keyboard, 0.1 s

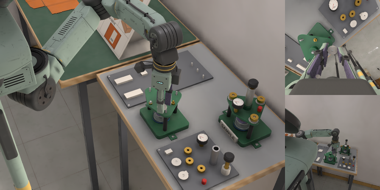R 68 860 859, 1 100 -1, -29 0 -96, 28. Base. Camera 1005, 1 69 72, 100 -1 0

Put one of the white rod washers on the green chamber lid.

> a8 r1 w21 x3
